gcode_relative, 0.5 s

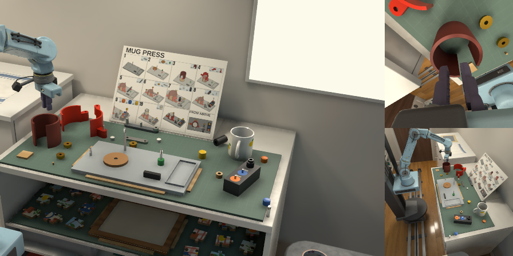R 564 20 1007, -1 0 -100, -46 -89 0, 16. Base. Camera -824 -861 1762, 86 22 -46, 27 -96 5

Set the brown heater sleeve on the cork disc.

G91 G1 X2.7 Y37.9 Z-21.3
